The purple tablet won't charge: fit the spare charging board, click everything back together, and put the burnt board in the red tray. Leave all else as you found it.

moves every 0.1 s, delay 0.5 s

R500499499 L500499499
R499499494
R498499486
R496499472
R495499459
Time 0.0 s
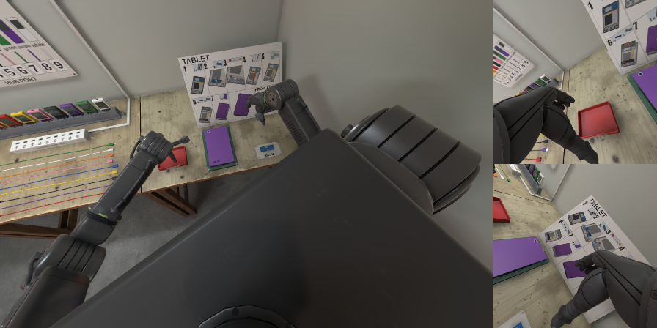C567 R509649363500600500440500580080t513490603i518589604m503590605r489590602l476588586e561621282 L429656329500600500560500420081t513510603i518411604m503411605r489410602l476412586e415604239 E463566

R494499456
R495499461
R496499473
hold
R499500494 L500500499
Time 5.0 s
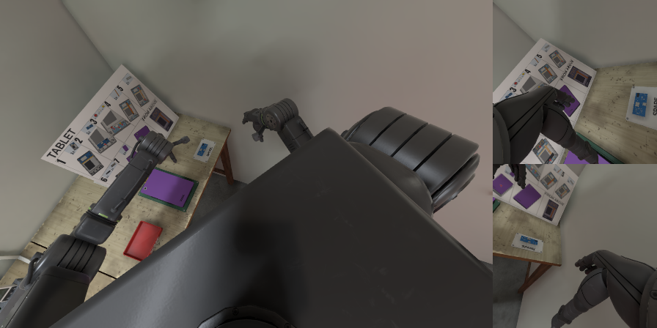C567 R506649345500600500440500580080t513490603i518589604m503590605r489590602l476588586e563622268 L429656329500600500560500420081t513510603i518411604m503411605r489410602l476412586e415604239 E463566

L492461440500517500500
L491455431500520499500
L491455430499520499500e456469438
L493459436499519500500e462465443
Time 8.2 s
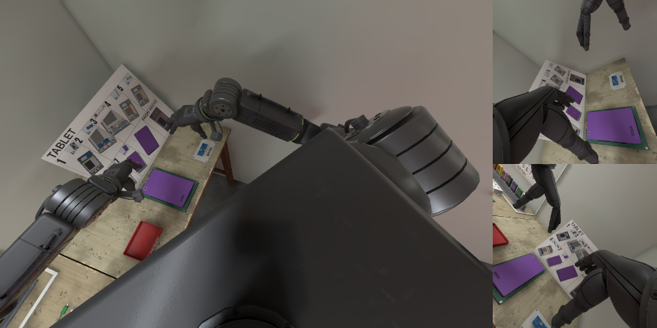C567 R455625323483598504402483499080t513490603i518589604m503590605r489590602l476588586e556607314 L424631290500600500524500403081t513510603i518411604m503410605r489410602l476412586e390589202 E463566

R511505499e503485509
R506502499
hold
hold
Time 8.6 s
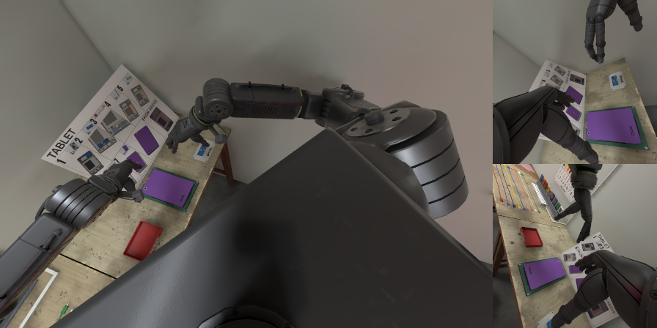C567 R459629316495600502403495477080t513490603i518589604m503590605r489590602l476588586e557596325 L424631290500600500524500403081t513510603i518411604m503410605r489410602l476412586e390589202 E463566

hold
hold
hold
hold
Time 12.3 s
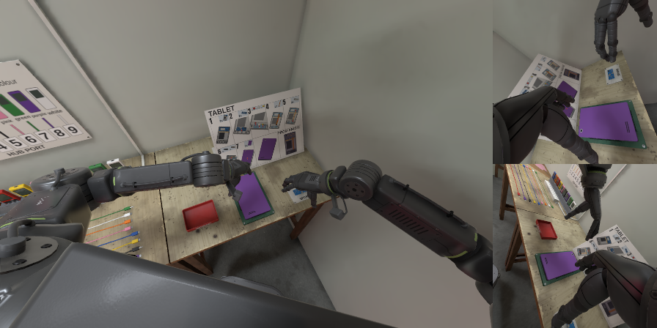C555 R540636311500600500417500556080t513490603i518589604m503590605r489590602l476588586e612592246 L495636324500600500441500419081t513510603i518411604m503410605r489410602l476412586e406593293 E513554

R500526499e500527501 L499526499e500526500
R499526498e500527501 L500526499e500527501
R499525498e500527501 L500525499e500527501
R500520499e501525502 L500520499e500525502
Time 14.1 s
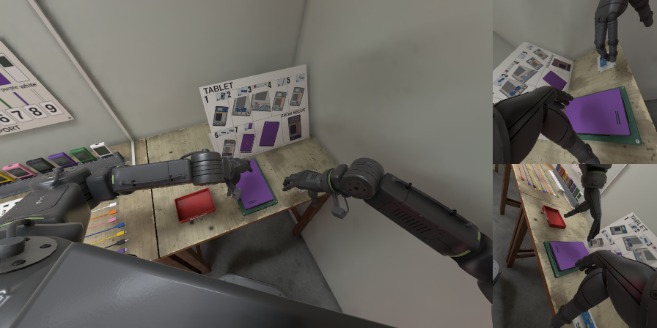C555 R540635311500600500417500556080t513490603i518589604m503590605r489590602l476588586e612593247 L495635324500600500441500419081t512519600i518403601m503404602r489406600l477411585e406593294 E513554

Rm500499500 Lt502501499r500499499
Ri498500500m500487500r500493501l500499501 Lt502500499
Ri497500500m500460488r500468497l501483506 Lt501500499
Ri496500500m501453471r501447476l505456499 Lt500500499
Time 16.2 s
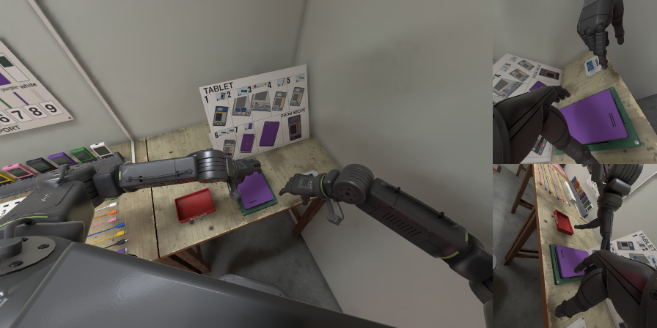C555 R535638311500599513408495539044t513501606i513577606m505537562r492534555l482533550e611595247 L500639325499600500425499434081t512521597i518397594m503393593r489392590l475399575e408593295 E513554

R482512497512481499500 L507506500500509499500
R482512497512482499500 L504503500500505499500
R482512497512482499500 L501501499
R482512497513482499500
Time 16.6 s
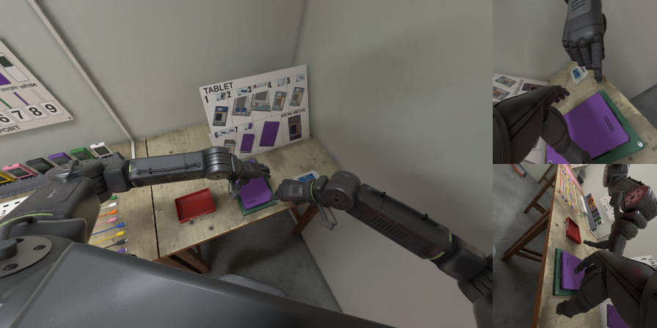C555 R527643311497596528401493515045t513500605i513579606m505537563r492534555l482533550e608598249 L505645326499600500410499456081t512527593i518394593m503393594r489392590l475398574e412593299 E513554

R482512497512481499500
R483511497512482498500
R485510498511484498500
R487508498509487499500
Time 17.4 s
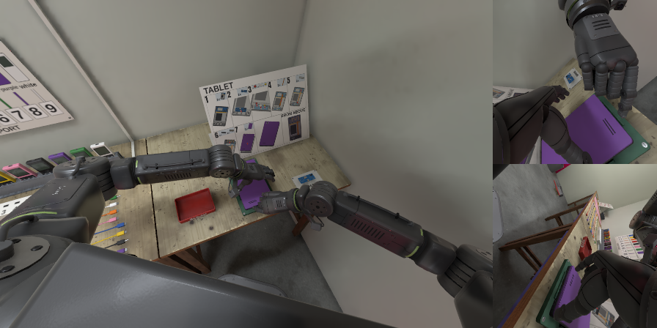C555 R516650310484586549404497474049t513497604i513581606m505537563r492534556l482533550e603600253 L507647326500600500407500464081t512528593i518394593m503393594r489392590l475398574e413593300 E513554

hold
hold
hold
hold
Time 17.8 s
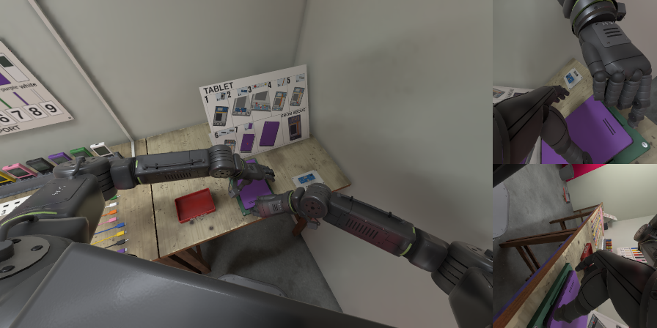C555 R513652310479583553407500464049t513497604i513581606m505537563r492534556l482533550e601601254 L507647326500600500407500464081t512528593i518394593m503393594r489392590l475398574e413593300 E513554

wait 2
R499506501501500497500 L501505497
R497512503502500495500 L502510496
R497515504 L502514494
R498514502501500497500 L502515494
R499510500
L501506497
R500501499
hold
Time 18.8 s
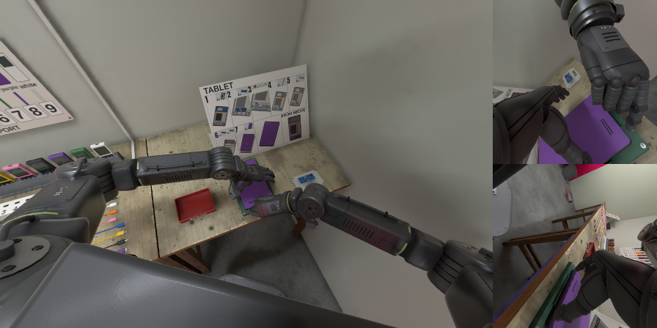C555 R513655311482583554407503464049t513497604i513581606m505537563r492534556l482533550e599602255 L508649325500600500407500464081t512528593i518394593m503393594r489392590l475398574e414594299 E513554

hold
hold
R500501499
R500502499
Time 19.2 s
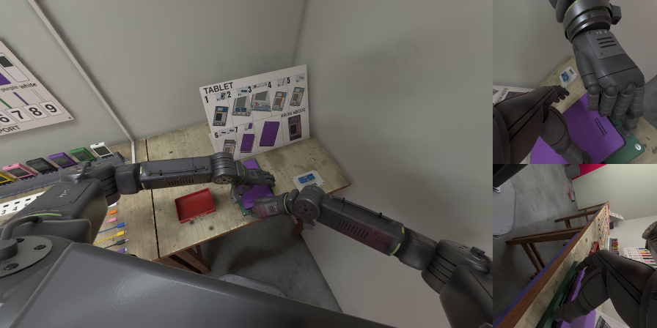C555 R512657311483583554407505464049t513497604i512581606m505537563r492534556l482533550e598603256 L508652324500600500407500464081t512528593i518394593m503393594r489392590l475398574e415596298 E513554

Ri501500499
hold
Ri502500500
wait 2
R500501500500500500500i503500501 L501504496499500499500t500498501i500502501m500502500r500502502l500500501
R500501501499500501500 L501508494499500498500t500492505i500505503m500503502
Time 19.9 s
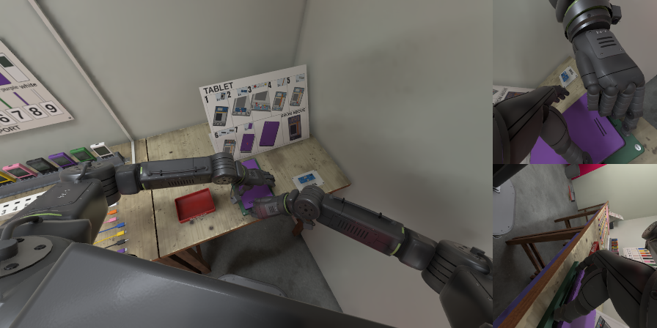C555 R512658312483583554407504464049t513497604i511581605m505537563r492534556l482533550e598603256 L508652324500600500407500464081t512528593i518394593m503393594r489392590l475398574e415596299 E513554

R500500501499500502500 L501512494498500497500t500497502i500502501m500501501
R500500501499500503500 L501514495t500491505i500505503m500503502
R499500503 L501514497t500503498i500498499m501500500
R498500506500500502500 L500512498m501500500
R497500509i501499500 L500508499m500499500
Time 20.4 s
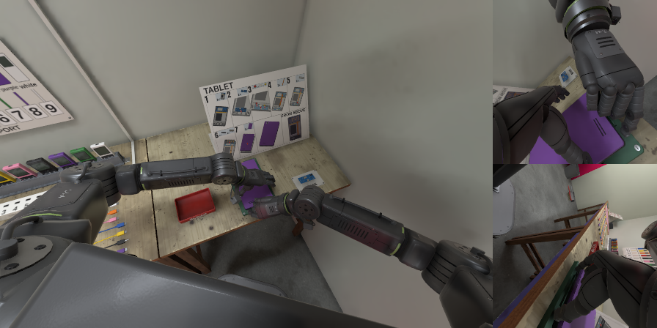C555 R512658312482583553407503464049t513498604i512581605m505537563r492534556l482533550e598603256 L508653324501600499407501464081t512526594i518396594m503394595r489394592l475399575e415596298 E513554

R496500510i500499500
R496501510500500500500t497501500
Rt495501500i497499500
Rt493501500
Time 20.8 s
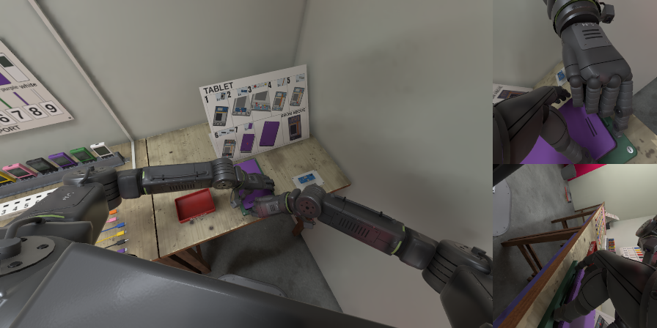C555 R512658312480583553407500464049t513497604i514582606m505537563r492534556l482533550e599603256 L509657323503600498407502464081t512522596i518397595m504396596r489394592l475399575e415598297 E513554

Rt492501500i495498499
Rt491501500i494498499
Rt490501500
R498502507t489502500i493497500
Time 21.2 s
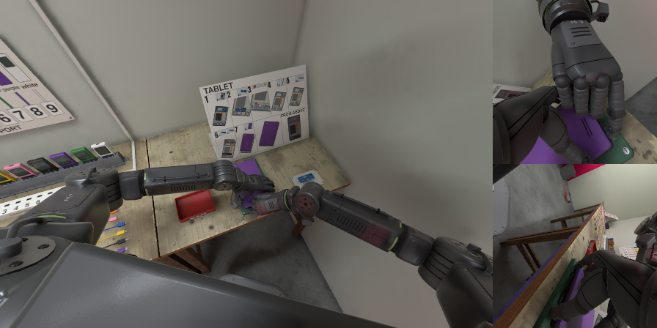C555 R511657315480583552407500464050t518497604i517582606m505537563r492534556l482533550e597603259 L509659323503600498407502464081t512526594i518395594m503395596r489394592l475399575e415599298 E513554

Rt488502499i492497500
Rt487502499
Rt487502499i492496500
Rt486502499
hold
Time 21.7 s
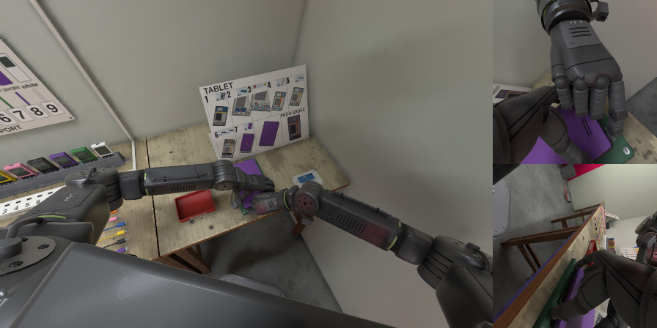C555 R511657315480583552407500464050t517497604i516582605m505537563r492534556l482533550e597603259 L509659323503600498407502464081t512526594i518395594m503395596r489394592l475399575e415599298 E513554

Rt485503499 L498501503
Ri492495500 L498502504
Rt484503499
Rt484503499i492494500
Rt483503499i491494500
hold
Rt483504498
hold
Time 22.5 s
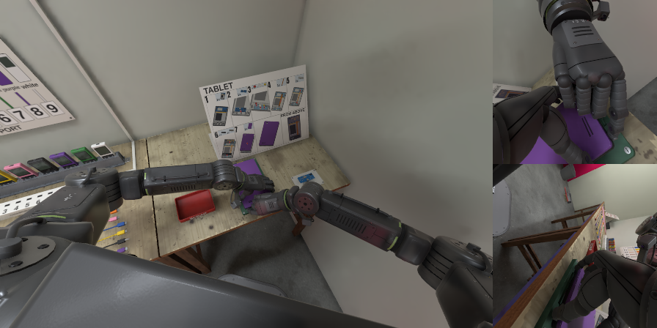C555 R512658315480583552407500464050t516497604i515582605m505537563r492534556l482533550e597603259 L508659324503600498407502464081t512526594i518395594m503395596r489394592l475399575e415598298 E513554

Rt484504498i492494500
L498500501t500498502i500503502m500504502r500503502l501501501
Ri492493500 Lt500493505i500508506m500509506r500509506l501506506
Rt485504499 Lt500488507i500512508m500513508r500513508l501509508
Lt500495503i500512507m500512507r500512507l500510509
Lt501497501i500506503m500504501r500501500l500505504
Lt501496501i500503500m500500498r500502500
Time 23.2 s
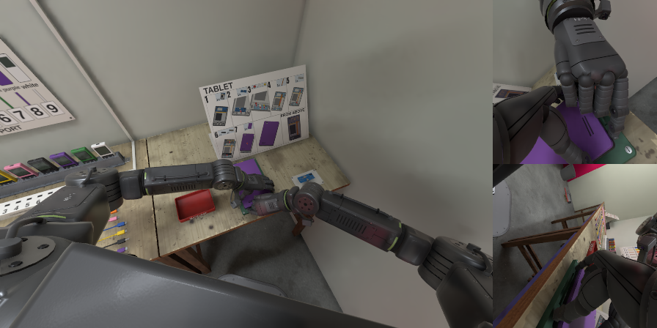C555 R512658314480583551407500464050t514497604i513582605m505537563r492534556l482533550e597603259 L508659324503600498407502464081t512526594i518395594m503395596r489394592l475399575e415598298 E513554

Ri492492499 Lt501492503i500506502m500503500r500501500l500501501
Rt486504499 Lt499490504i500508503m500505502r500501500l500503502
L498503502500500500500i500510505m500507503
hold
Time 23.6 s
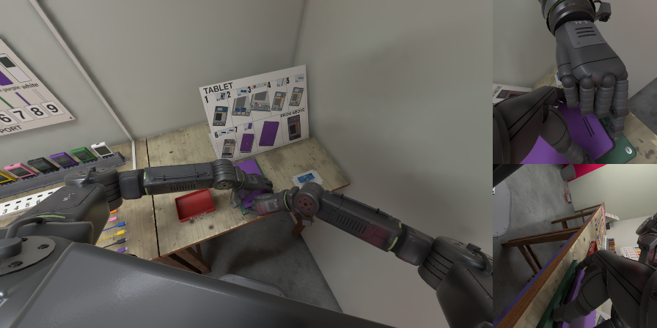C555 R511658314480583552407500464050t514497604i513582606m505537563r492534556l482533550e597603259 L508658324503600498407503464081t512523596i518402600m503402602r489404599l476408583e415598298 E513554

Lt499491503i499512505m500508502r501503501
Rt487505500i492492500 Lt499490504i499513505
Rt487506500
Lt499488504i500514505m500508502
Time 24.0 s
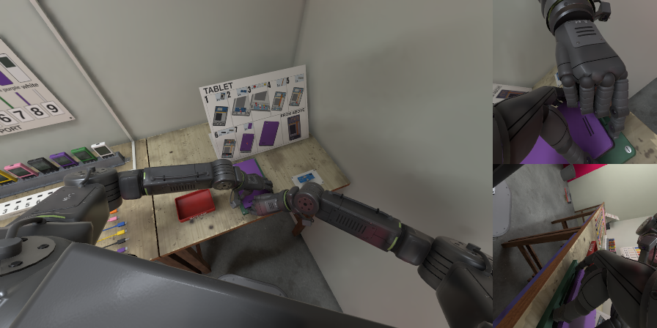C555 R511658314480583551407500464050t514496604i513581605m505537563r492534556l482533550e597603259 L508659324503600498407502464081t513519598i518401599m503401600r489402598l476410584e415598298 E513554

Lt499486505r500503501
Lt499484505i500514505m500508502
Rt488505499
Lt499482505i499515505m500509502
Ri492491500 Lt499481506
Lt500480506i499516506m500510503r500504502
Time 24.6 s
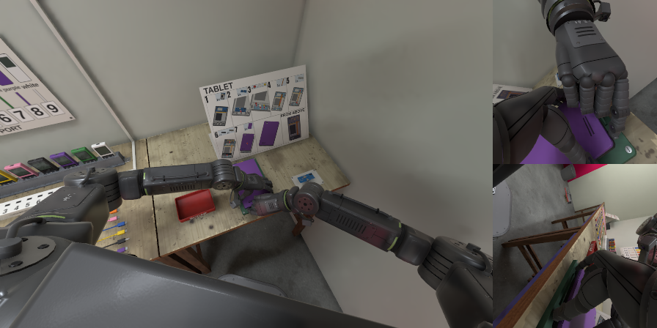C555 R511658314480583552407500464049t514497605i513582605m505537563r492534556l482533550e597603259 L508658324504600499407503464081t512520598i518402599m503402601r490402597l476412585e415598298 E513554

Rt489506499
Lt500478506i500517506
Lt500476506i500518505m500510502r500505502
L498503502
L498502502t500474506i499519505m500511502r500506502
hold
Ri492490500 Lt499472506i499520506m500512502
Rt490507500
Lt499470506i499522506r500506502
Lt500469506
Lt500468507i499523507m500513503r500507503
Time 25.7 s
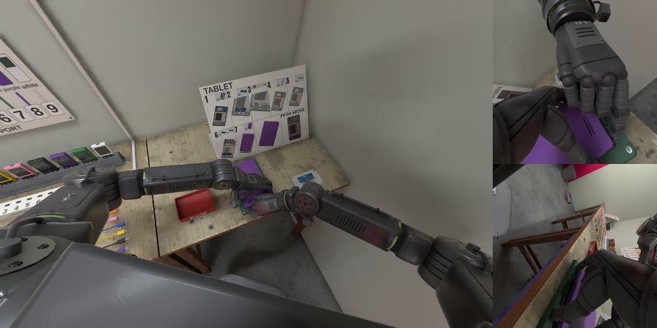C555 R511658314480583551407500463050t514497604i513582605m505537563r492534556l482533550e597603259 L508658324504600499407503464081t513519599i518403599m504403601r490403598l476412585e414598298 E513554

Rt490508501 L498502502t500467507i500524507
L498501502t499465506
Ri492489501 L498500501t500464506i499525506m500513502r500508503
L498499501t500462506m500513502
Rt491508500i492489500 L498499502
Rt496508501i498491501m500500499 L498498502t500463506m501514502r501509503
Rt498518501i500482501m500500497r500500498l500500498 L498498502
Rt499529499i501471499 L498497502
Rt497530499i499469499m500500497r500500497l501500498 L498496501
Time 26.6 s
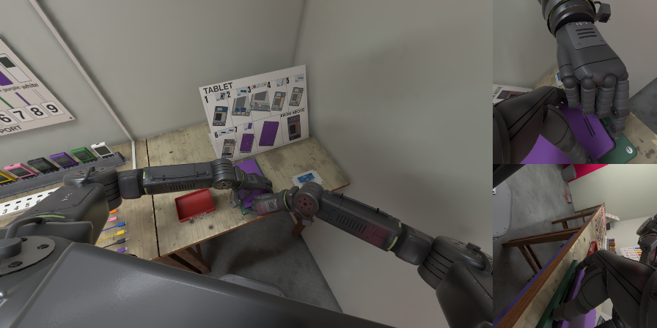C555 R511658314480583552407500463049t514497605i513581606m505537563r492534556l482533550e597603259 L508658324503600498407502464081t512519599i518403600m503403602r489403599l476412585e414598298 E513554

Rt497527499i498474499m500500497l501500498 L498496501
Rt496516498i497485498r500500498 L498496502
Rt496507499i497493499m500500497r500500498l500500498 L499495502
Rt495501499i496500499r500500498l500500498 L499494502
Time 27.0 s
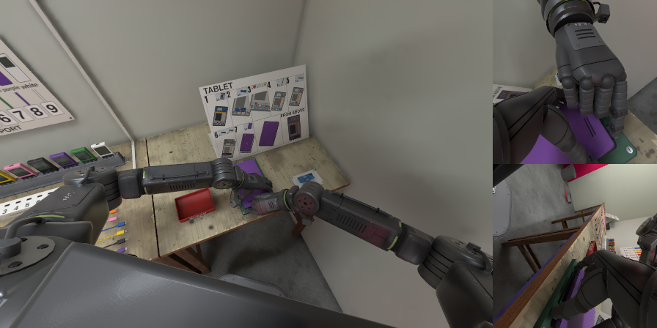C555 R511657315480583552407500463045t518500605i516578607m505537560r492534554l482533549e597603259 L508658324503600498407502464081t513519599i518403600m504403602r490403599l476412585e414598298 E513554

Rm500500498r500500498
Rt495499500i496501500m500500498r500501498l500501498 L498492502
Rt495498501i496502500m500500499l500501499 L498492502
Rt495497500i496503499m500500501r500501500l500501500 L497489506501500500500e497492505
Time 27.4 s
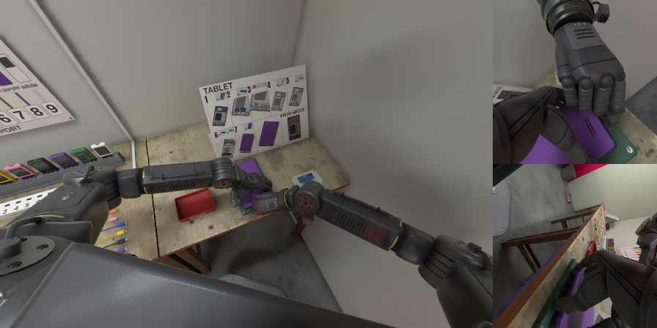C555 R511657315480583552407500463034t518507605i517571607m505537558r492534552l483533547e597603259 L508657324503600498407502464081t512518600i518403600m504403602r490403599l476412585e414598298 E513554

Rt495496500i496504499m500500502r500500501l500500502 L495487511502500501500
Ri496505499m500500503r500500502 L495488512502500501500t498464505i500525506m500514502r500509503
Rt495495500m500500503r500500502l500499502 L496493509
Rr500500502
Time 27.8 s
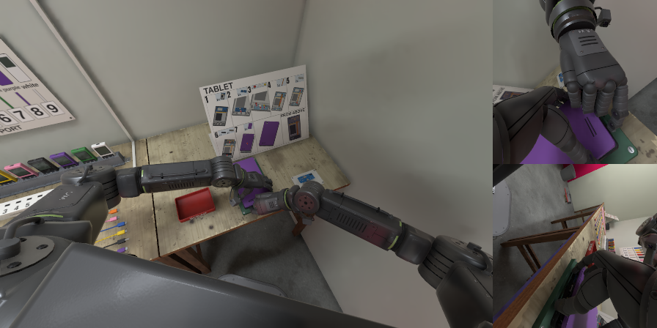C555 R511657315480583552407500463036t518506605i517572606m505537555r492534549l482534545e597603259 L508655324503600498407502464081t513519600i517403600m504404602r490404599l476412585e414597299 E513554

Ri496506500m500500502r500500502l501500502
Rt495494500
Rm500500502 Lt497465505r501510503
Rr500500501l500500501
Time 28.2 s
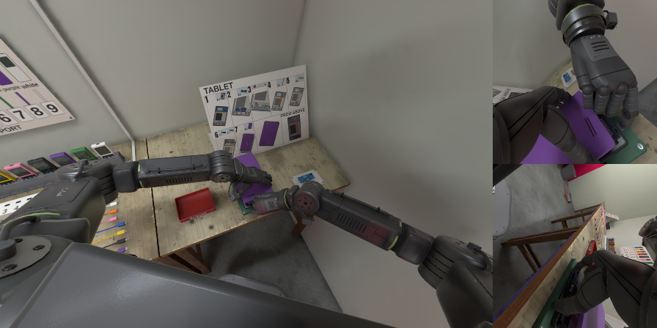C555 R512657315480583552407500464036t518506605i517572606m505537557r492534551l482534546e597603259 L507651327502600500407502464081t513519600i518403600m504404602r489404599l476412585e413594300 E513554

hold
hold
hold
R499504503 L492500499t495474505i500521506m501511502r501508503
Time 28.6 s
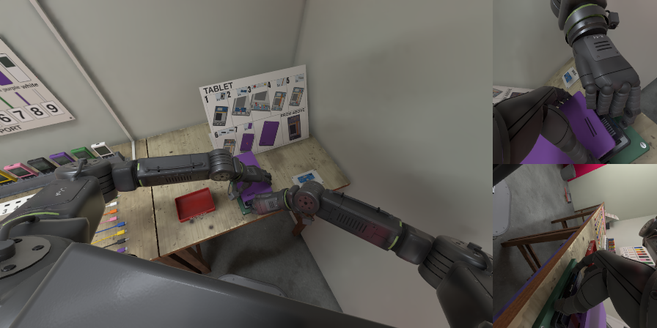C555 R512657315480583552407500464036t518506605i517572607m505537560r492534553l482533548e597603259 L507650327502600501407502464081t513518600i518403600m503404602r489404599l476412585e413594301 E513554

R501503498t496496499i498505499 L483500496t494481504i501517505m501509502
R503496494500501501500t499498500i499501500 L469501490499501500500t494486504i501514505m501508502r500507502
R505489490499502501500t501499500i501499500 L457500485498501500500t495490502i500513504m500507501
R510482488495506502500t502500501i502498501 L448500479t497491502i499511504m500506501
R515480486491510502500t500494500i500506500r500500501 L444498476498501500500t499492503i499509504m500504501r500505502
R519480488488513503500t498491499i498509499m500500501l500500501 L441499476497501500500t500492502i500508503r500504502
R520481491486515503500t496491499i496508499 L440499481t500493502m500504501
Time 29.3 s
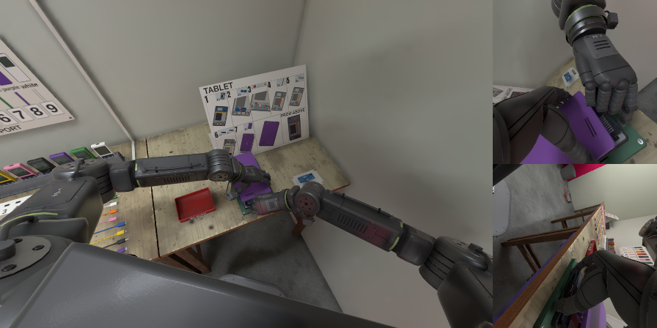C555 R512657314480583552407500464036t517506605i516574607m505537561r492534554l482533549e598603258 L505650326502600501407502464081t512519599i518403600m504403602r490403599l476412585e411593299 E513554

R519485496486517503500i497505499 L439500492497501500500r500505502
R516488500487519503500 L440500506t499495502r500507502
R512492504488520503500t499499500r500499501 L443500520
R510495506489521503500 L447499531
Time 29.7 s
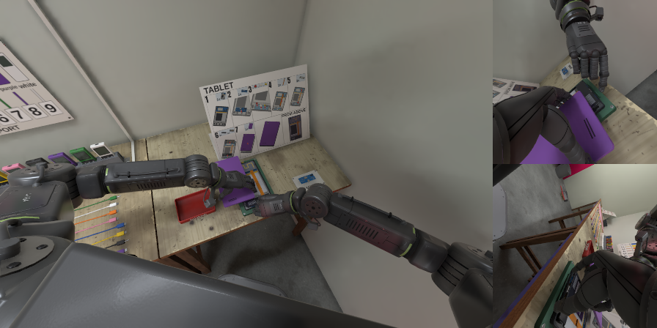C555 R516652310482586548404496471042t517502606i517577607m505537561r492534554l482533549e604600252 L488650319503600498406502465081t510521598i518403600m504404602r490404599l476412585e395584289 E513554

R508497509490522503500t499500500 L451499539m500504501r501504502
R507499511491522503500i499500500 L454500543
R506500512492522503500m500500501 L459504541t497494502
R505500513492522502500 L465510536r500506502
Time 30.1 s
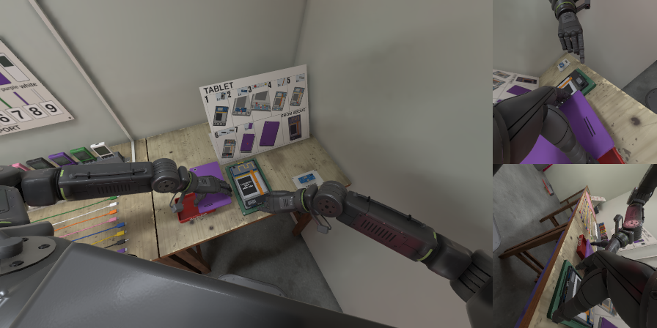C555 R522647308488592537401490492053t514495605i513584606m505537562r492534555l482533550e607598249 L468650317503600496406501467081t513520598i518403600m504403602r489404599l476412585e385573281 E513554

R505500512492522502500 L475519525500500501500
R506499513492522502500 L485525514
R506499512492522502500 L494525506
R506500512492522502500 L498520501
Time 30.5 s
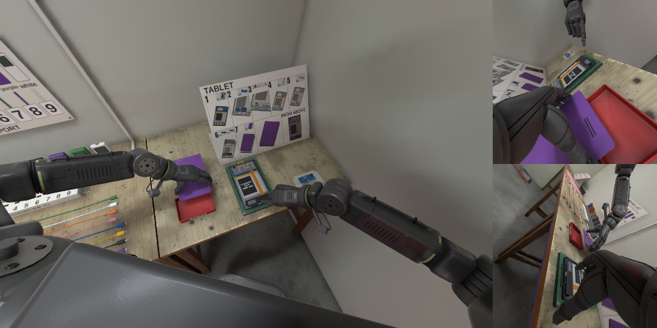C555 R525646311492595529402487515054t513494605i513584606m505537562r492533556l482533550e607599248 L453651328503600495406501466081t513520598i518403600m504404602r490404599l476412585e383570280 E513554

R506500512492522502500 L500512500
R505500512492521502500
R506500512492521502500
R505500512492519502500
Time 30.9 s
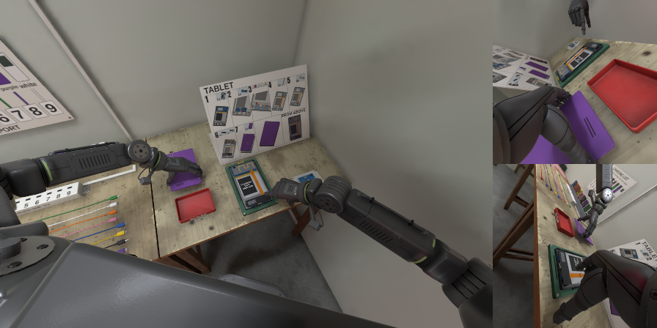C555 R527647315496598521409488540053t513494605i512584605m505537563r492533556l482533550e604603247 L444656338503600494406501467081t512520598i518403600m504404602r490404600l476412585e386574282 E513554

R505500510494516502500
R503500507496512501500
R502500503498507501500
hold
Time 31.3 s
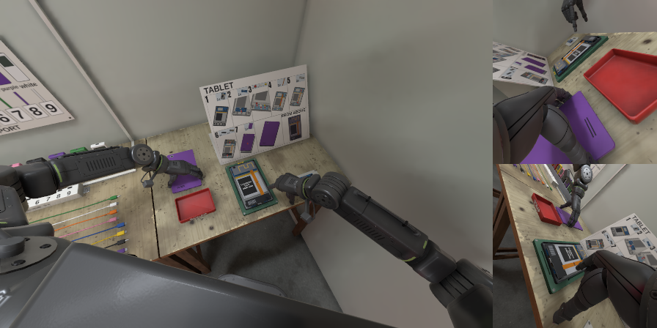C555 R528647319498599512422491562053t513494605i512584605m505537563r492533556l482533550e601606248 L443661339503600495406501466081t512520598i518403600m504403602r490404599l476412585e387577283 E513554

hold
R501499500500500500500
Li499508503r501505502
hold
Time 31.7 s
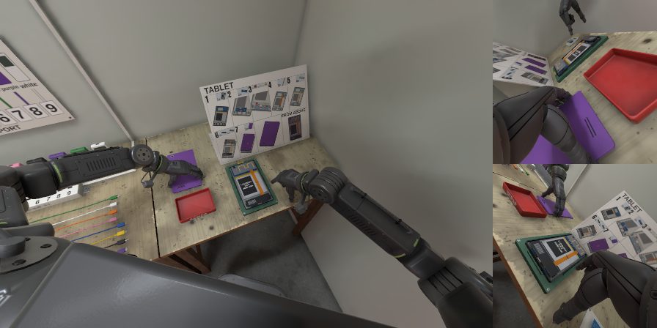C555 R530647323497600504437495578053t513494605i512584605m505537563r492533556l482533550e597608249 L443661339503600496406501466081t512520598i518403600m504404601r490404599l476412585e387577283 E513554

L501499499500500500500
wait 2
L500499499
hold
Lt499496502i500506503m500503501r500504501
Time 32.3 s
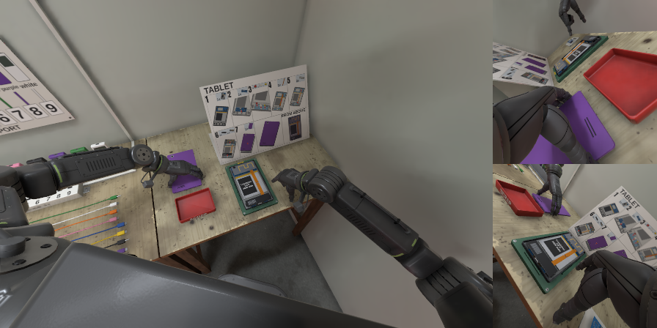C555 R530647323497600504438495579053t513494605i512584605m505537563r492533556l482533550e597608249 L443661339503600496406502466081t512520598i518403600m504404602r490404600l476412585e387577283 E513554

Lt500499500i500502500m500501500r500501500
Lt500501500i500499500m500500499r500499500l500499500
Lt500501499i500498499m500498499r500498499l500498499
Lt498502499i500498499m500498499r500498499l500498498
Lt500502498i500498498m500497498r500498498l500497498
Lt501505495i500495495m500494495r500493494l500492494
Lt500503497i500495496
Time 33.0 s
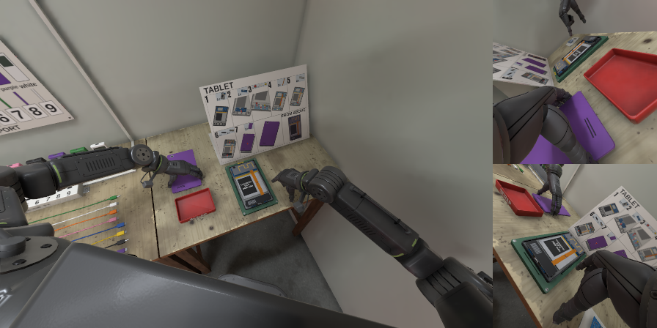C555 R530647323497600504438495579053t513494605i512584605m505537563r492533556l482533550e597608249 L443661339503600496406502466081t513521598i518403600m504403602r490404599l476412585e387577282 E513554

Lt500501498i500497497l500494495
Ll500496496
Lt500499501l499496496
hold
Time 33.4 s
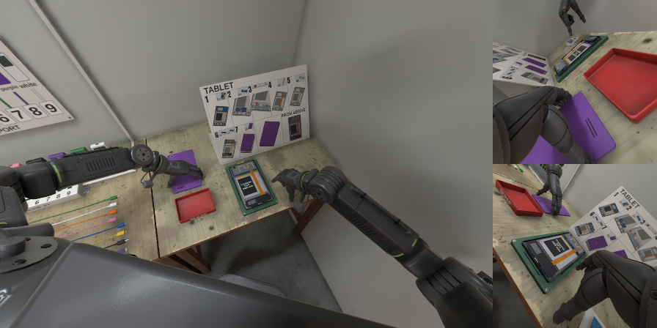C555 R530647323497600504438495579053t513494605i512584605m505537563r492533556l482533550e597608249 L443661339503600496406501466081t512523597i518400599m504401600r490401598l476411585e387577282 E513554

L501498499r500501500l499497497
L501490499499500501500
L504482498500499501500l500498498
L515477496501498498500
L529477493503496495500
L545481491505493493500
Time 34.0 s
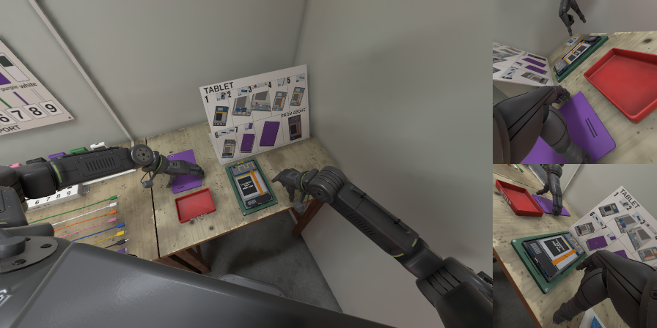C555 R530647323497600504438495579053t513494605i512584605m505537563r492533556l482533550e597608249 L443661339503600496406501466081t513525595i518396594m504396596r490395592l476401577e387577282 E513554

L557487488507491491500
L565491486508490489500
L569492485509490488500
L570492484509490487500
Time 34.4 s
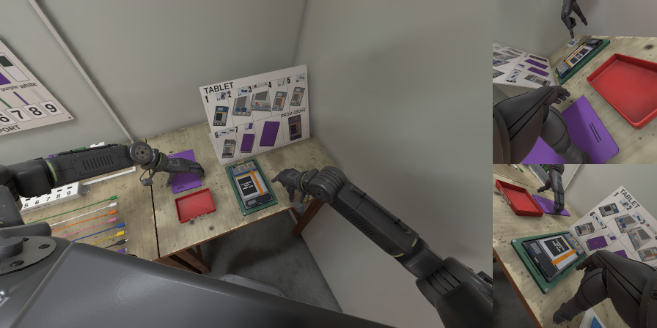C555 R530647323497600504438495579053t513494605i512584605m505537563r492533556l482533550e597608249 L444657338503600496406501466081t512525595i518396594m504396596r490396593l476400576e386575282 E513554

L567492485509491487500
L555493488508491489500
L540495491506493492500
L523497495504495495500
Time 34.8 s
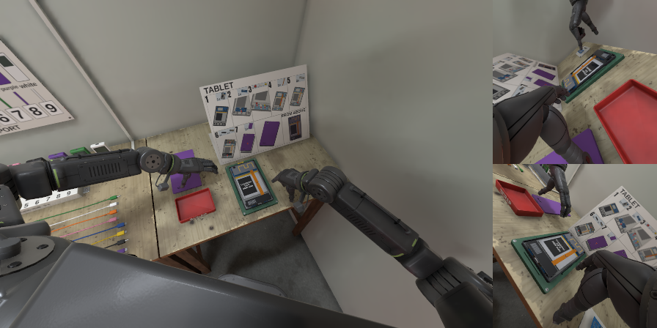C555 R530647323497600504438495579053t513494605i512584605m505537563r492533556l482533550e597608249 L464652335513599504411513456081t513525595i518396594m504395596r490396593l476399575e387577283 E513554

R500500499
hold
hold
hold
